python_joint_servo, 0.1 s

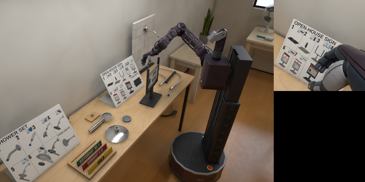R joints 129 32 -119 107 79 -63 111, 549 -69 330, 14 31 -94, 90 -45 -2, 26, tips 12 20 105, 18 58 106, 4 59 106, -11 59 102, -23 61 91. Torso joints 631. Base. Camera 491 1464 1161, 6 -81 -58, -100 -9 3
arm.servo_j([2.250, 0.567, -2.076, 1.871, 1.374, -1.103, 1.934])
arm.gripper.move(0.026)
arm.move_thumb(0.012, 0.020, 0.105)
arm.move_index(0.018, 0.058, 0.106)
arm.move_middle(0.004, 0.059, 0.106)
arm.move_ring(-0.011, 0.059, 0.102)
arm.move_little(-0.023, 0.061, 0.091)
torso.move(0.631)
base.move(0.000, 0.000, 0.000)

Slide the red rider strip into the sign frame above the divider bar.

arm.servo_j([2.188, 0.498, -2.056, 1.700, 1.373, -1.102, 1.986])
arm.gripper.move(0.024)
arm.move_thumb(0.012, 0.021, 0.104)
arm.move_index(0.018, 0.057, 0.106)
arm.move_middle(0.004, 0.058, 0.105)
arm.move_ring(-0.011, 0.058, 0.102)
arm.move_little(-0.023, 0.059, 0.091)
